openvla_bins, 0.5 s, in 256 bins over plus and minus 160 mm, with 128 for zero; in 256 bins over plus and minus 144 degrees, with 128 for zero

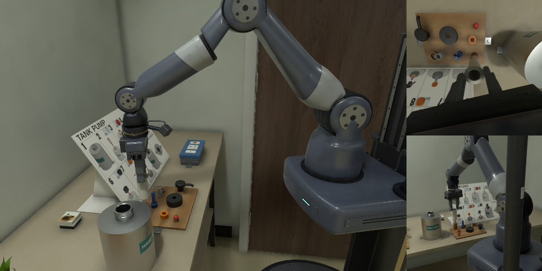R -176 110 754, 3 93 37, 14 36 -92, 38. Base. Camera 532, -2 -93 -37

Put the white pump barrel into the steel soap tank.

127 99 116 128 128 128 83 128 128 128
